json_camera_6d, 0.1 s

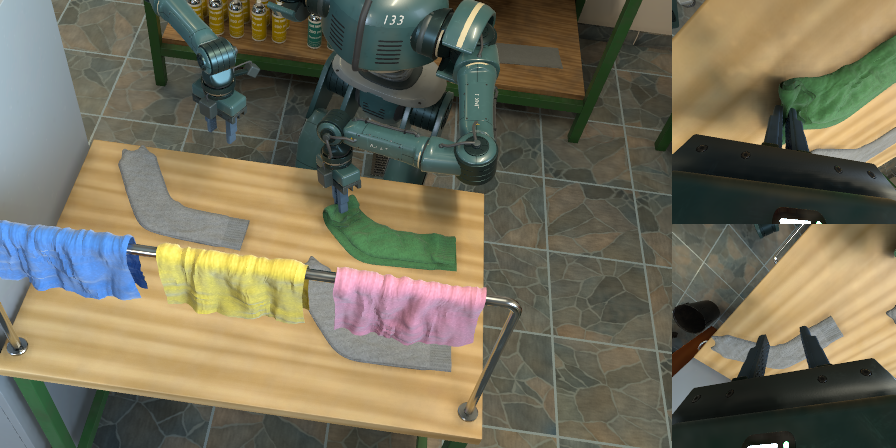R -248 -201 1698, -7 61 79, 80 50 -32, 44. L 12 -42 1774, 7 77 63, 53 51 -68, 6. Base. Camera 2210, 7 -61 -79
{"right": {"position": [-0.248, -0.201, 1.698], "rotation": [0.593, -0.611, 0.524, 0.802, 0.504, -0.321], "gripper": 0.044}, "left": {"position": [0.012, -0.042, 1.774], "rotation": [0.842, -0.387, 0.376, 0.534, 0.507, -0.677], "gripper": 0.006}, "base": [0.000, 0.000, 0.000]}

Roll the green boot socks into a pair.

{"right": {"position": [-0.248, -0.201, 1.698], "rotation": [0.593, -0.611, 0.524, 0.802, 0.504, -0.321], "gripper": 0.044}, "left": {"position": [0.015, -0.045, 1.763], "rotation": [0.842, -0.388, 0.374, 0.539, 0.604, -0.587], "gripper": 0.005}, "base": [0.000, 0.000, 0.000]}
